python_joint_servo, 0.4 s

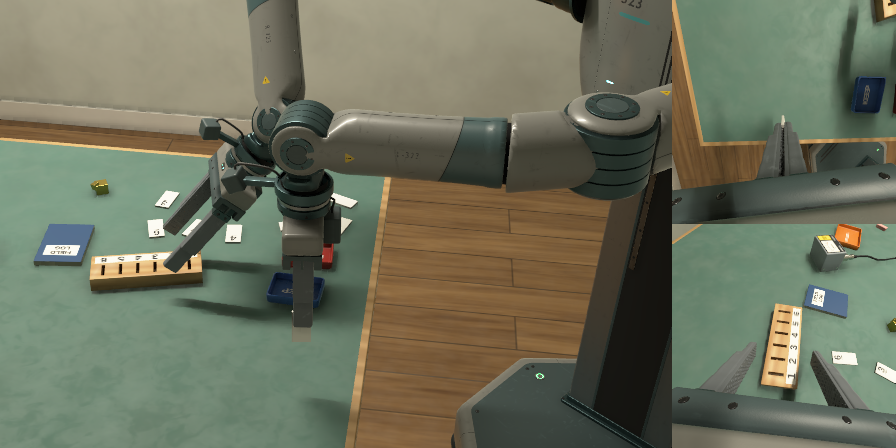R joints -66 142 24 108 43 -54 131, 682 -445 857, 52 -39 -76, -59 -80 0, 88. L joints 87 -11 -91 44 88 -88 10, 706 -136 916, 0 0 -100, -71 -70 0, 3. Torso joints 697. Camera 1380 563 1706, -60 -57 -56, -70 71 3
right.servo_j([-1.157, 2.475, 0.420, 1.882, 0.753, -0.935, 2.286])
right.gripper.move(0.088)
left.servo_j([1.522, -0.195, -1.584, 0.772, 1.537, -1.533, 0.179])
left.gripper.move(0.003)
torso.move(0.697)

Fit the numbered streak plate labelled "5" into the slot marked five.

right.servo_j([-1.162, 2.475, 0.423, 1.880, 0.751, -0.936, 2.287])
left.servo_j([1.565, -0.192, -1.567, 0.780, 1.559, -1.569, 0.183])
left.gripper.move(0.000)
torso.move(0.666)
